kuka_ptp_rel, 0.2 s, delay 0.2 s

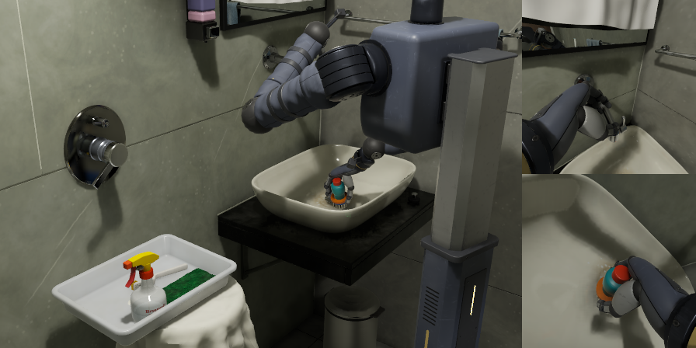R joints 20 38 -61 97 8 -47 49, 462 -149 774, 1 0 -100, 96 28 1, 47, tips 16 16 124, 21 79 125, 4 78 125, -12 71 121, -27 75 109. L joints 58 6 -53 103 20 -74 80, 573 -138 1213, 22 -64 -74, -97 -3 -26, 20, tips 15 -23 124, 16 -72 126, 6 -43 74, -10 -40 66, -22 -39 59. Torso joints 811. Base. Camera -911 1148 1622, 75 -54 -38, -58 -81 0

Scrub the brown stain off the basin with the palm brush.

R: PTP_REL {A1 0.91, A2 3.45, A3 -0.06, A4 -1.13, A5 3.52, A6 3.70, A7 -1.65}
R: GRIP(32.1)
L: PTP_REL {A1 0.07, A2 -0.02, A3 0.03, A4 -0.03, A5 0.06, A6 -0.04, A7 -0.02}
L: GRIP(19.2)
